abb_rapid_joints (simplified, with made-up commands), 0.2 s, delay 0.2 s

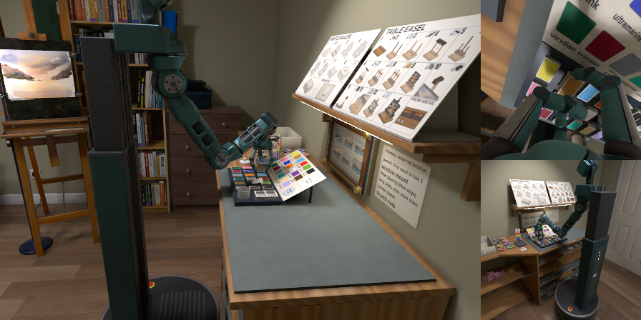R joints -20 26 100 42 -105 129, 461 225 877, -3 5 -100, 1 -100 -5, 45, tips 0 30 106, 27 16 154, -27 16 153. Torso joints 635. Base. Camera 196 -1091 1361, 12 94 -32, 99 -12 3
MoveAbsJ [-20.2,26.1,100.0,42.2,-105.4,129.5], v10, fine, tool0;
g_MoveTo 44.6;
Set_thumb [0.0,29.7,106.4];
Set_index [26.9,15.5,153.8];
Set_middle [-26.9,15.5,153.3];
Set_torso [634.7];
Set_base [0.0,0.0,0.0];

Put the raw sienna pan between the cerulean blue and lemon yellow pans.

MoveAbsJ [-20.2,25.6,98.8,41.6,-104.4,128.2], v30, fine, tool0;
g_MoveTo 30.0;
Set_thumb [0.0,29.9,106.6];
Set_index [17.0,9.6,150.7];
Set_middle [-16.6,9.9,149.7];
Set_base [-0.1,0.0,0.0];
